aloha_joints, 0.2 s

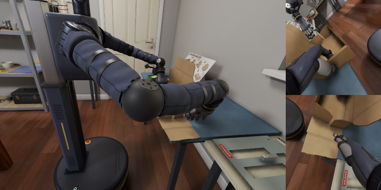R joints 63 54 -70 83 89 -74 -50, 537 -320 795, -10 -31 -95, 26 91 -32, 29, tips 56 104 74, 27 143 97, 4 153 102, -18 145 97, -40 123 85. L joints 64 43 -81 94 104 -55 -57, 482 92 790, 0 -7 -100, 9 99 -7, 3, tips 17 -40 122, 22 -59 124, 7 -57 123, -10 -43 56, -22 -41 51. Torso joints 633. Base. Camera 209 -732 1182, 17 88 -44, 98 -16 6
[1.119, 0.747, -1.418, 1.642, 1.819, -0.965, -0.996, 0.03, 0.017, -0.040, 0.122, 0.022, -0.059, 0.124, 0.007, -0.057, 0.123, -0.010, -0.043, 0.056, -0.022, -0.041, 0.051, 1.098, 0.940, -1.230, 1.440, 1.555, -1.284, -0.865, 0.31, 0.056, 0.104, 0.074, 0.027, 0.143, 0.097, 0.004, 0.153, 0.102, -0.018, 0.145, 0.097, -0.040, 0.123, 0.085, 0.633, 0.000, 0.000, 0.000]

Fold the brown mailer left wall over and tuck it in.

[1.111, 0.741, -1.424, 1.629, 1.817, -0.964, -1.005, 0.00, 0.017, -0.064, 0.111, 0.021, -0.046, 0.119, 0.006, -0.046, 0.118, -0.010, -0.043, 0.056, -0.022, -0.042, 0.052, 1.179, 0.890, -1.301, 1.357, 1.493, -1.338, -0.758, 0.30, 0.056, 0.104, 0.074, 0.026, 0.144, 0.097, 0.005, 0.153, 0.102, -0.018, 0.145, 0.097, -0.040, 0.123, 0.084, 0.631, 0.000, 0.000, -0.001]
